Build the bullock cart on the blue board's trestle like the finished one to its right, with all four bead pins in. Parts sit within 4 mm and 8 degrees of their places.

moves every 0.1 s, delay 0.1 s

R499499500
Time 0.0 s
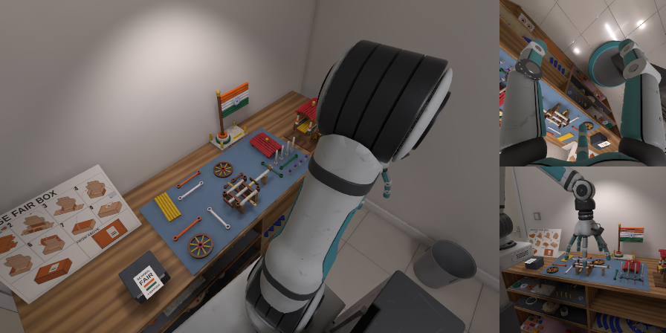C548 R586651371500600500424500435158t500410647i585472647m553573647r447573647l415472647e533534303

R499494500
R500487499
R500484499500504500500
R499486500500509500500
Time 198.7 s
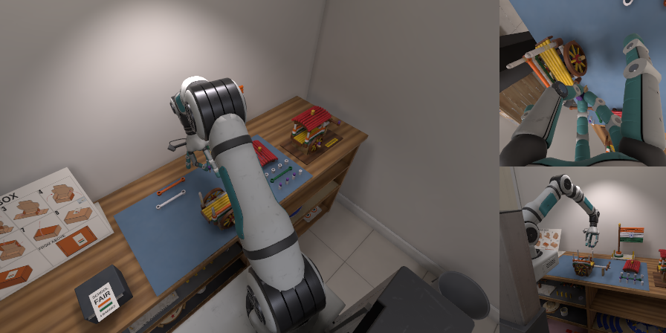C548 R458675405526592471558509581007t500489646i592470644m506508646r491511646l407470644e484567345

R494534492498496500500
R498527497499498501500
R500519499t499506497m498498498r505492495
R502509500
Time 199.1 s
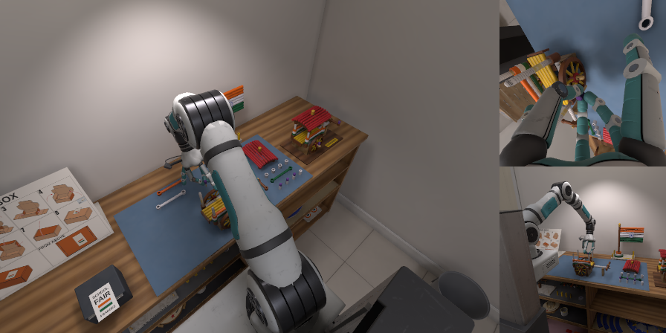C548 R454690400529591470551512585007t500489646i592470644m506508646r491511646l407470644e478574347

hold
hold
R500499499
hold
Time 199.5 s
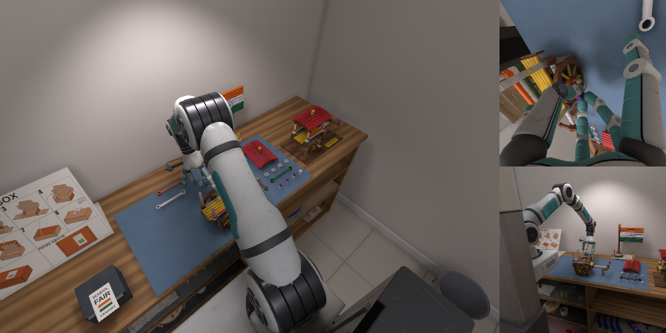C548 R454692401529591470551512585007t500489646i592470644m506508646r492511646l407470644e478575348

hold
Rt499506497m498499499
hold
R502499500
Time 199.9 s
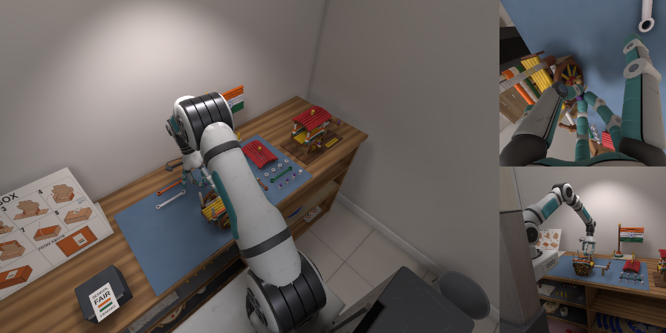C548 R454692400529591470551512585007t500489646i592470644m506508646r492511646l407470644e478575348

hold
R502499500
hold
hold
hold
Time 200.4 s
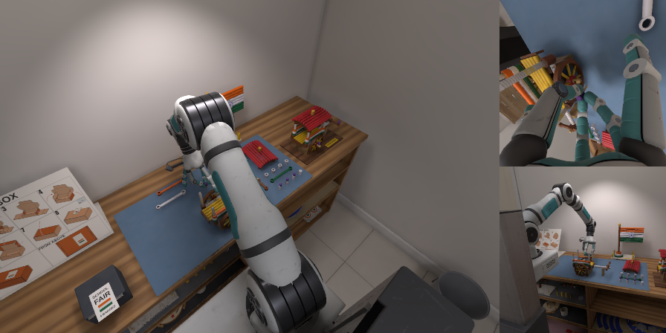C548 R454692401529591470551512585007t500489646i592470644m506508646r492511646l407470644e478575348

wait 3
R506501493499500499500t499506497m499499500r506492495
R511503487497500499500
R513503486496500499500
R511502488496500499500
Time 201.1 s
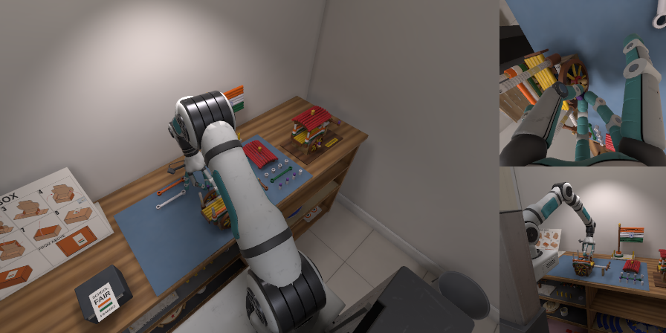C548 R458693397530589467551515585008t500489647i592470644m507508647r492511646l407470644e479574348

R506502492498500499500
R503501497
R501501499
R501501499
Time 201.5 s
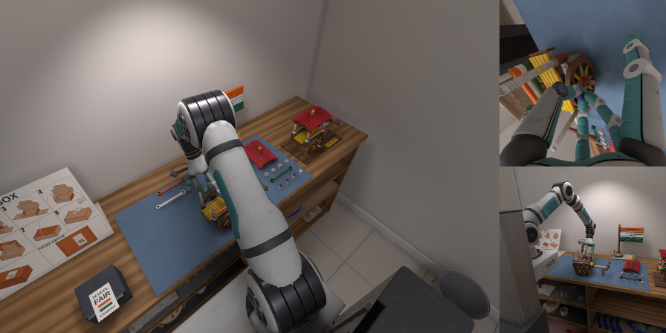C548 R459694395531589465551516584008t500489647i592470644m507508647r492511646l407470644e480574348

R501503499
R501504499
R501504500
R501502500
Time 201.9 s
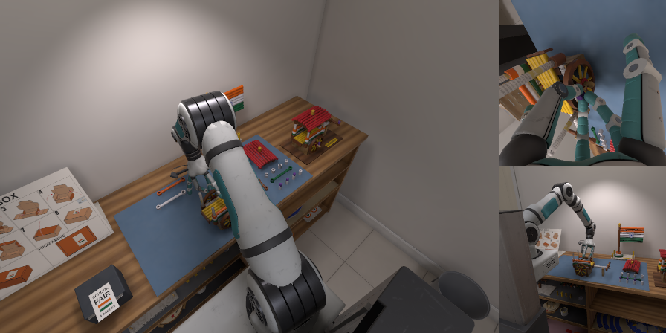C548 R459696395531589465551516584008t500489647i592470644m507508647r492511646l407470644e479575348

R501501499
hold
hold
hold
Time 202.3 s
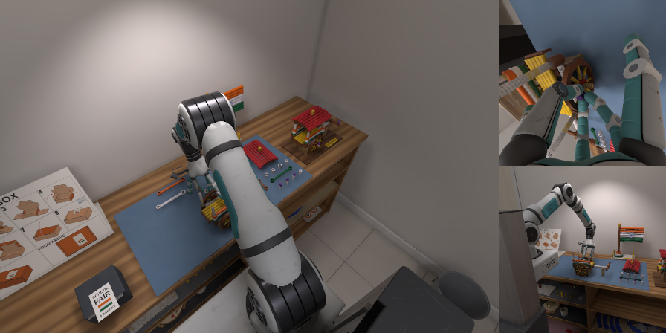C548 R459697395531589465551516584008t500489647i592470644m507508647r492511646l407470644e479575349

hold
R501501500
R501503500t499505497m499500499r503494496
R501503499t500502499m499500500r501498499
R501502499t500499500m500501500r500501500
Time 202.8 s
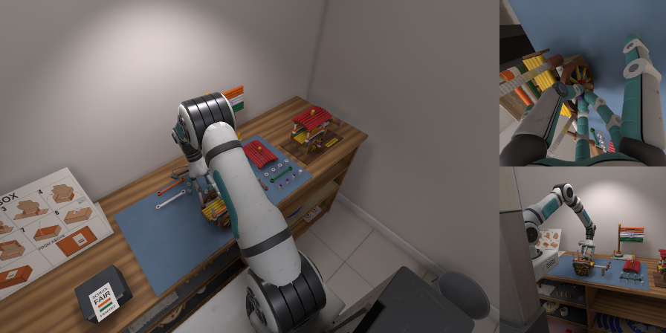C548 R459698395531589465551516584008t500488647i592470644m507508647r492511646l407470644e479576349

R501501499
R501501499t500499500m501501500r500500499
Rt500499500m501501500r499500500
Rt500497500m502503500r498502500
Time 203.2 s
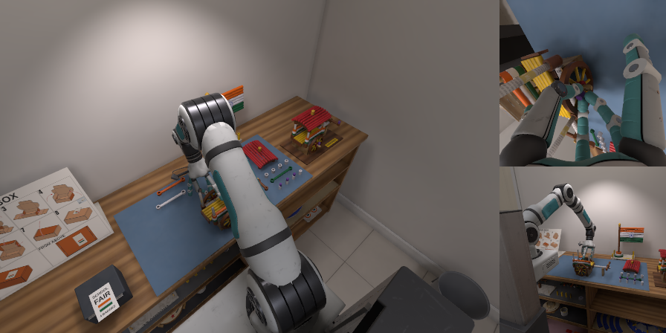C548 R459699394531589465551516584011t500487647i592470644m507509647r492512646l407470644e479576349

Rm502502500
Ri506498497m502503500l494498497
Ri512496492r500499500l489497493
Ri514496490l487496491
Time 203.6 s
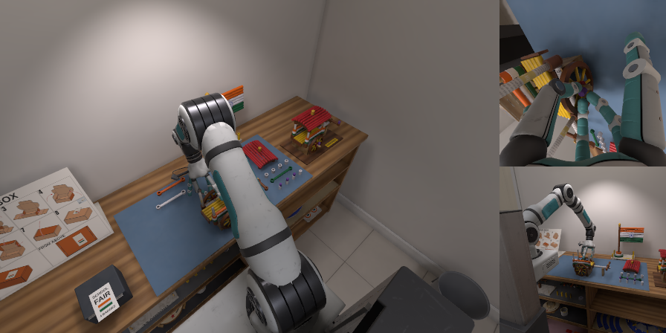C548 R459699394531589465551516584016t500484647i596469642m509512646r490514647l404469642e479576349

Ri511497492l489496492
Ri509497492l491497492
Ri506498495l496499496
Ri503499497l496499497
Ri504499496
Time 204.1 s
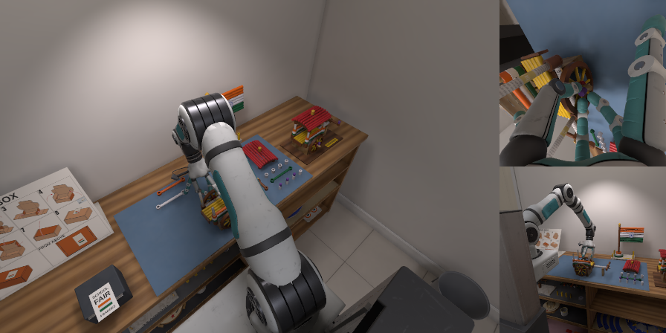C548 R459699394531589465551516584016t500484647i609465633m510513647r490513646l392465634e479576349

Ri503499497
R500498501i503499497l496499496
R497493504l496499496
R495487507i503499497
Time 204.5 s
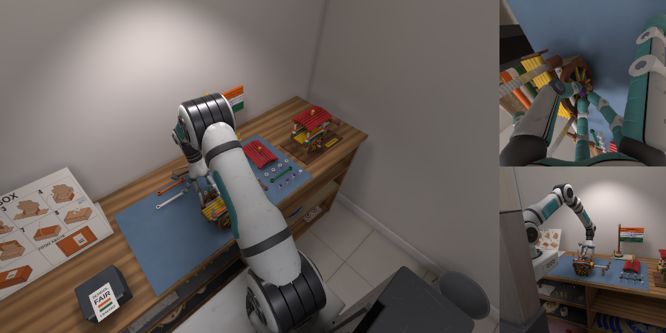C548 R459698395531589465551516584016t500484647i611464631m510513647r490513646l391465633e479576349

R498479506500501500500
R504474504501502500500
R513473505503505500500
R521475509505508499500t500499500m500501500r500501500
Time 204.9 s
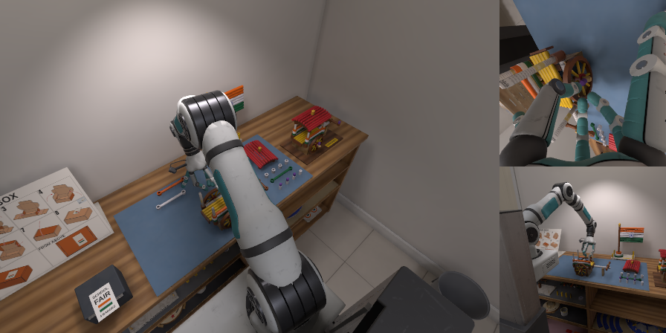C548 R458690397530589465553515584016t500484647i611464631m510513647r490513646l391465633e480573348

R531483515507511499500
R540492519509515498500r499501500
R546496521510517498500
R548498522510518499500t500499500m501501500r499501500
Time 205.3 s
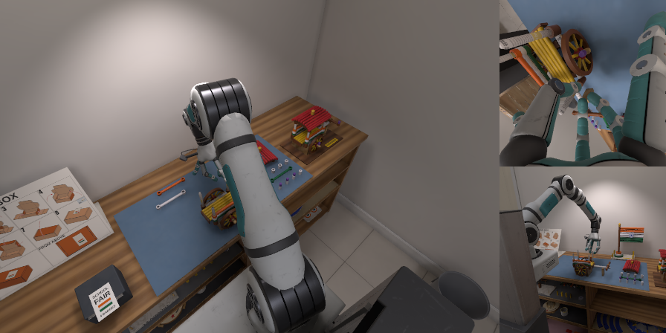C548 R471683404526592470566506575017t500483647i611464631m510513647r490513646l391465633e489566347

R548499522510519499500
R548500522510519499500t500499500m501501500
R548499522509519500500r500501500
R548498522509519501500t500499500m501501500r499501500
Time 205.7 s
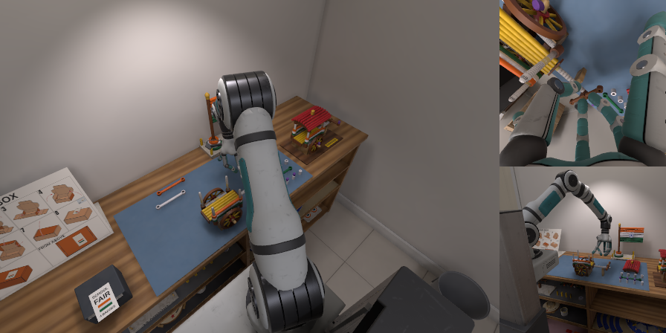C548 R494683416518596478587494549020t500482647i611464631m511514647r489514646l391465633e503563349

R548499522509519501500
R548499522509520501500t500499500m501501500r499501500
R548499522508520501500
R547499522508520501500t500499500m501501500r499501500
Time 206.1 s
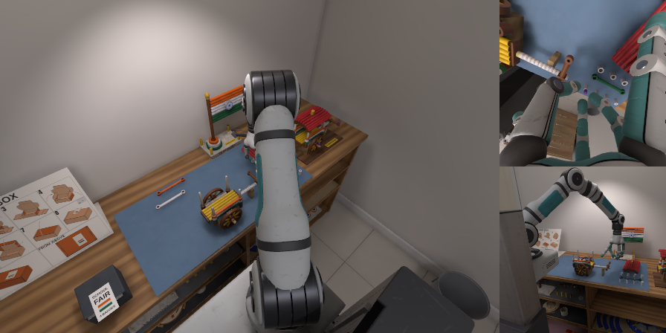C548 R515683427511598486598492519022t500481647i611464631m511515647r488515646l391465633e515564351

R547499522508520502500r500501500
R547500521507519503500t500498500m501501500r500501500
R544505520506518503500
R539513518505517503500m500501500
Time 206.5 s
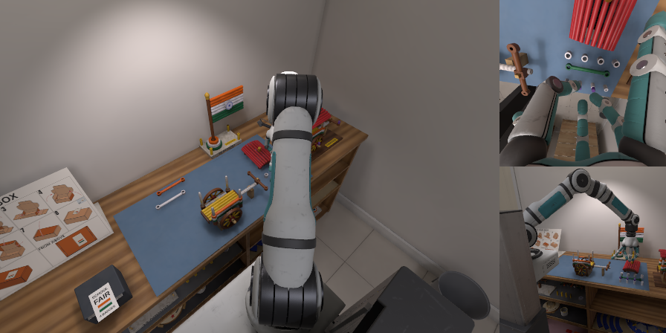C548 R535684437504600494599496488025t500479647i611464631m512516646r488516646l391465633e525569355

R531523514504513502500
R521531509504509501500
R511536504503505500500
R505535501501502500500
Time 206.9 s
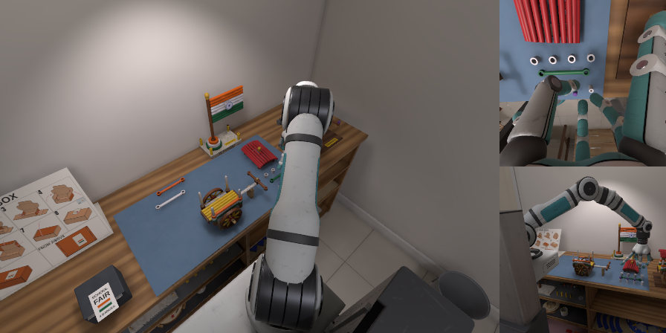C548 R547693443500600499596500471026t500479647i612464630m512517647r488516646l391465633e531577358

R502528500
R500519499501500500500
R499508498
hold
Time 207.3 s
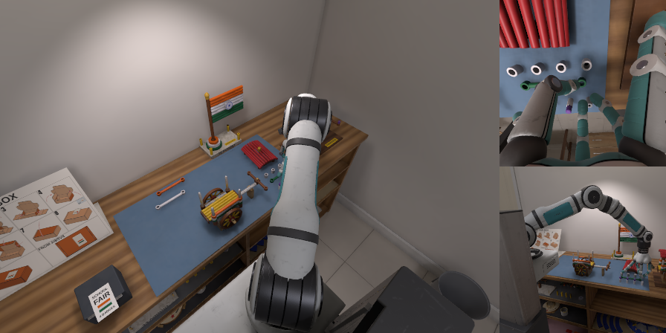C548 R548707444500600500595500469026t500479647i612464630m512517647r488516646l391465633e532585362

R500498499
hold
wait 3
R499498498
hold
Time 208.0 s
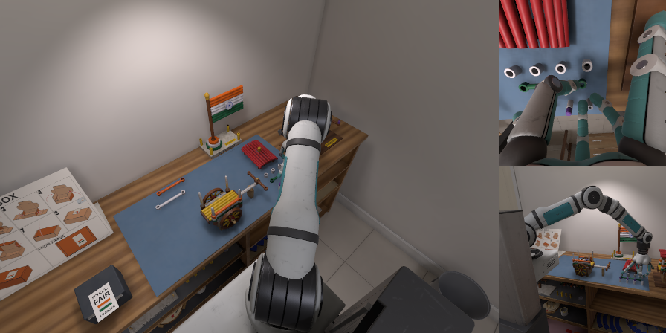C548 R548707444500600500595500469026t500479647i612464630m512517647r488516646l391465633e532585362

hold
hold
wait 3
R500507499
R500515499
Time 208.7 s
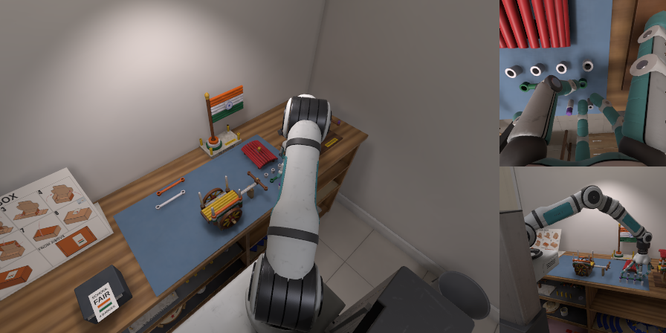C548 R548707444500600500595500469026t500479647i612464630m512517647r488516646l391465633e532585362

R500518499
R499515499t500502500i501499499m499499500r501499500
R499508498t500506500m497496500r503496500
R500503498
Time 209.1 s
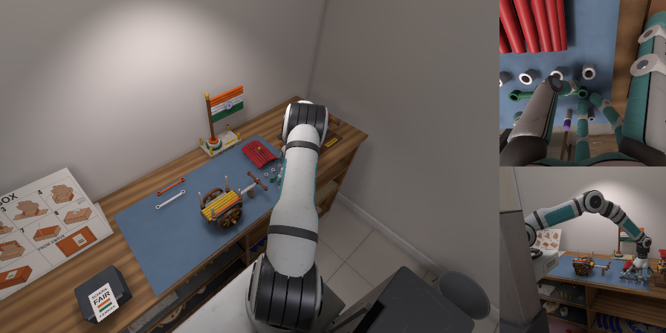C548 R548715444500600500595500469024t500480647i612464630m512516647r489516646l391465633e532590364

Rt500506500i501500499m497496500r503496500
R500500499t500506500m497496500r503496500
Rt500502499m499499499r500499499
Rt500504497i500500499m498497497r502496497l497499497
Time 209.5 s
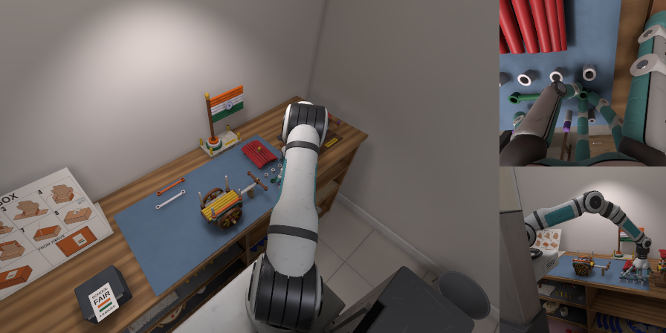C548 R548715444500600500595500469015t500486648i611464631m509513648r491513648l391465633e533590364

Rt500507495i498501501m496494496r504494496l500499500
Rt500509495i495502504m495493496r505493496l503501503
R500498498i495502504l505502504
R500490499i496501503l506502505
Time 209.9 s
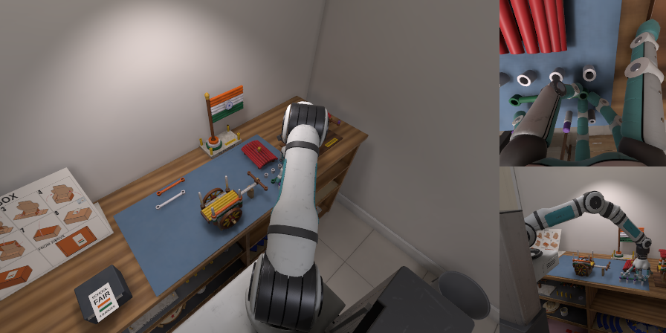C548 R548715444500600500595500469014t500486646i604466637m509512646r491512646l393465634e533590364

R500480499i498500501l506502504
R500470499l505501504
R500463498
R498455497i503499498l504501503
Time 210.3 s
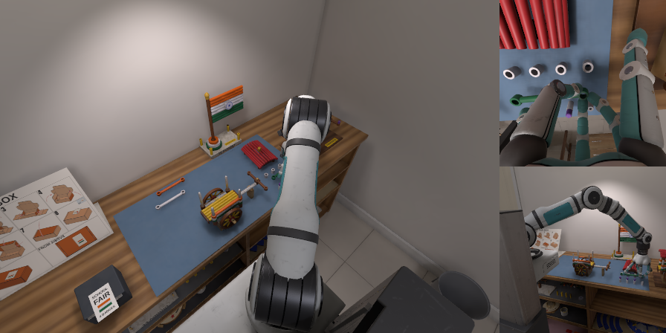C548 R548706444500600500595500469014t500486646i597468642m509512646r491512646l399467639e532585362

R495451495i503499498r505494496l502501501
R487452491l500500499
R478458485
R469467479
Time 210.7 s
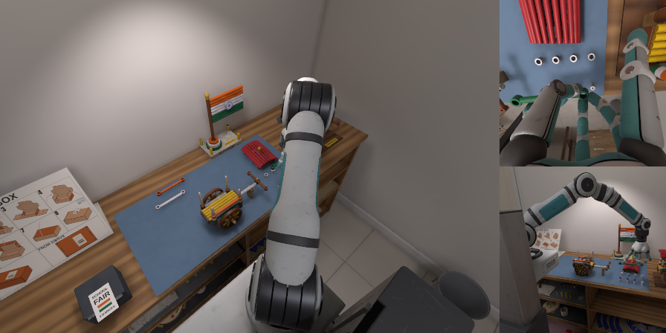C548 R544685441500600501595500469014t500486646i597468642m509512646r491512646l404469643e530572356

R463476475
R459483473
R457486471
R457487470m494495496
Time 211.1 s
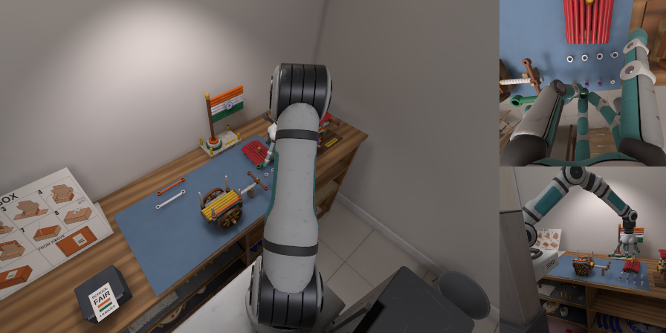C548 R525675428500600501595500469014t500486646i597468642m509512646r491512646l405469643e520556344

R457487470
R457487471
R457487471
R458487471
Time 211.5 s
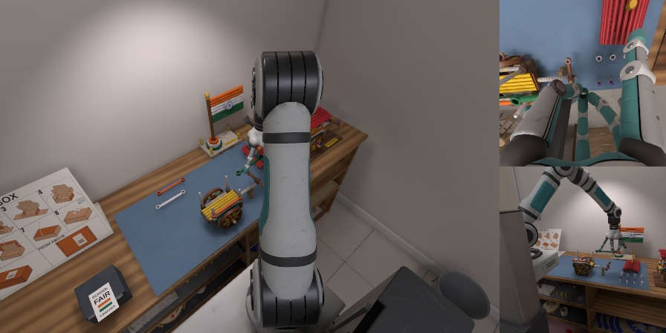C548 R508671417500600501595500469014t500486646i597468642m509513646r491512646l405469643e514549336

R458487472
R458487472
R459488473
R465491476
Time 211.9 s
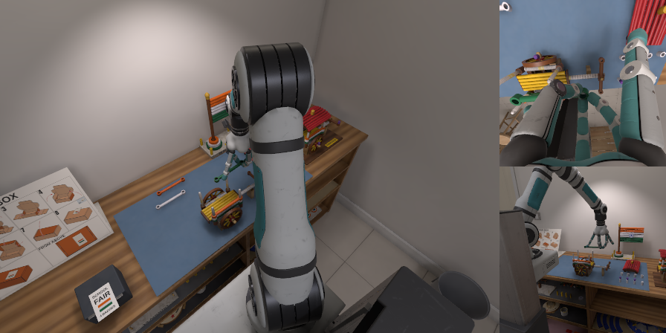C548 R489665405500600501595500469014t500486646i597468642m509513646r491512646l405469643e508542326

R472495481
R481504486
R488512492
R495516496
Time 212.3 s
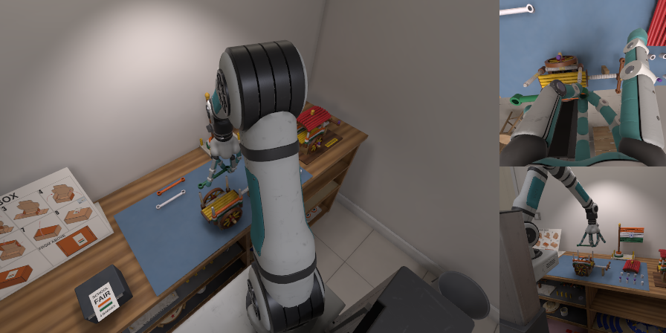C548 R478665397500600500595500469014t500486646i597468642m509513646r491512646l405469643e504540321

R499515498
R501509499
R501502499500499500500
hold
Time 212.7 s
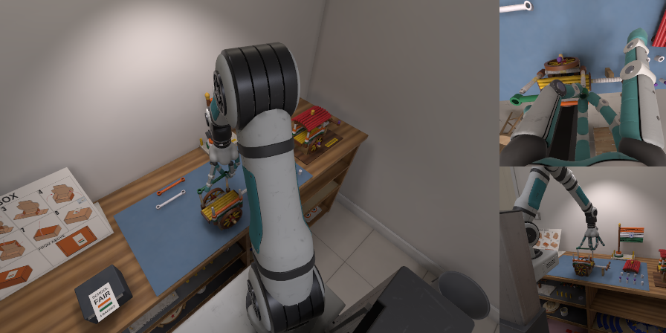C548 R477671396500600500595500469014t500486646i597468642m509513646r491512646l405469643e503542323

hold
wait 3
R502500500
hold
hold
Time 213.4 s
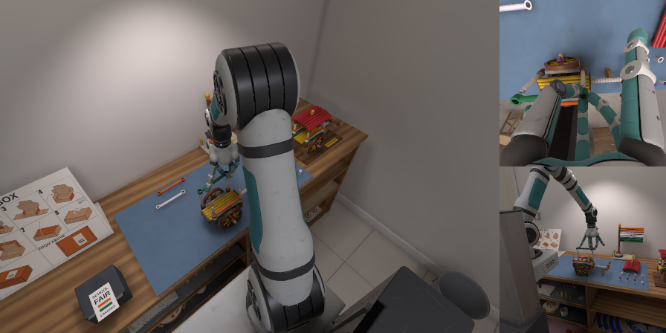C548 R477671397500600500595500470014t500486646i597468642m509513646r491512646l405469643e503542324

hold
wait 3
R500500499500503501500
R500501499500505502500
R501502499500504502500
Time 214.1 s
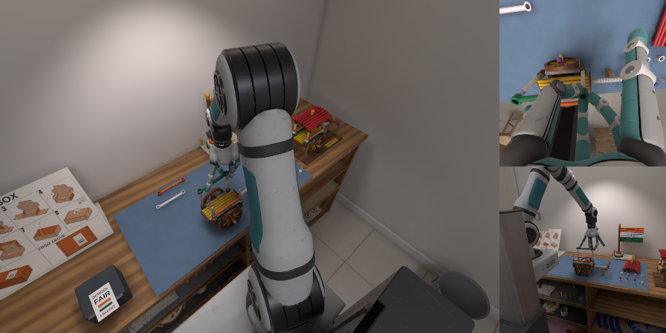C548 R477671397499600500595501467014t500486646i597468642m509513646r491512646l405469643e503542324

R501503499
R501504499
R500505499
R500505500
